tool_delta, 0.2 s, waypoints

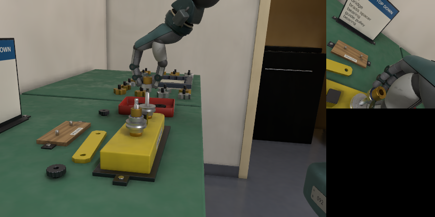R -31 110 642, -3 100 2, -87 -4 49, 23, tips 16 27 124, 24 66 125, 6 66 126. Camera 245, 1 26 96, 100 -4 0

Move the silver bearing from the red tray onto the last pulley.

R500500508500500500486t500506499i499496499m500497499
